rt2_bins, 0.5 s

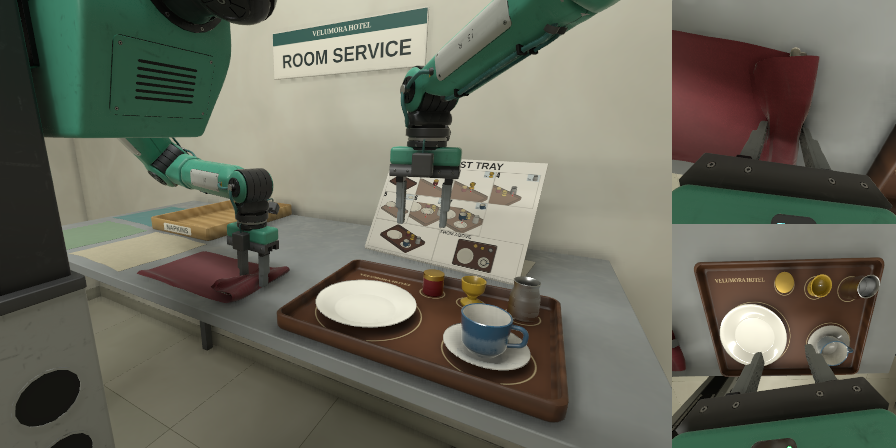R 329 -402 192, 0 0 -100, 16 -99 0, 60. L 282 -43 19, -1 3 -100, -1 -100 -3, 48. Base. Camera -258 -571 335, 84 49 -25, 50 -86 0

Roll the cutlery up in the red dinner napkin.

0 128 128 128 128 128 128 115 128 128 129 128 128 129 166 128 128 128
